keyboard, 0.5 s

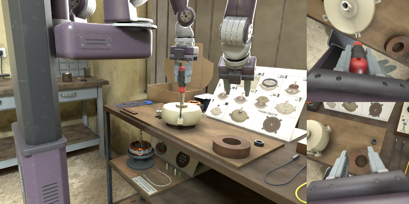R 268 132 703, 31 76 57, 89 -2 -46, 46. L 113 122 860, -1 100 1, 80 1 -59, 32. Base. Camera 352, 0 24 97, 100 -1 0

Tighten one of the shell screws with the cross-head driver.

L> r6 q24 x10
